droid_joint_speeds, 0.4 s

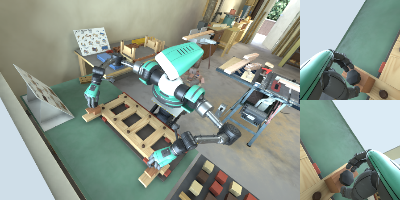R joints 112 75 -87 110 90 -65 10, 544 -271 137, 0 -2 -100, 89 46 -1, 42, tips 14 18 124, 24 75 125, 7 75 126, -10 40 62, -21 39 56. L joints 96 74 -68 104 93 -68 -3, 553 290 138, 0 1 -100, -83 55 0, 42, tips 15 -18 125, 24 -75 125, 6 -75 126, -10 -41 61, -22 -40 56. Torso joints 162. Base. Camera 914 402 849, -64 -42 -65, -65 74 16

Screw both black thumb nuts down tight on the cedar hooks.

[-0.12, -0.40, 0.09, -0.87, 1.16, -0.60, -2.36, 0.57, 0.000, 0.000, 0.000, 0.000, 0.000, 0.000, 0.000, 0.000, 0.000, 0.000, -0.001, 0.007, 0.001, -0.002, 0.006, 0.24, -0.21, -0.24, 0.37, -1.13, -0.73, 2.35, 0.56, 0.000, 0.000, 0.000, 0.000, 0.000, 0.000, 0.000, 0.000, 0.000, 0.000, 0.000, 0.006, -0.001, 0.000, 0.004, -0.001, 0.000, 0.000, 0.000]
